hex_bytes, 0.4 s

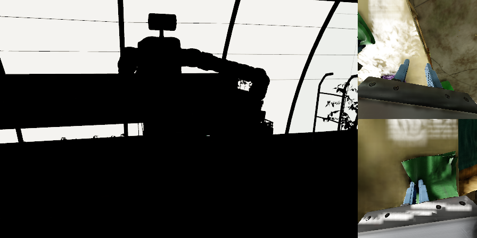R 139 467 1300, -4 98 19, -16 -20 97, 8. L 375 364 1245, -11 99 -11, 92 6 -38, 42. Base. Camera 1282, 0 23 97, 100 -1 0

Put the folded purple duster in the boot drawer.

8068317BF800800800EF48008008008008008009E9800800800
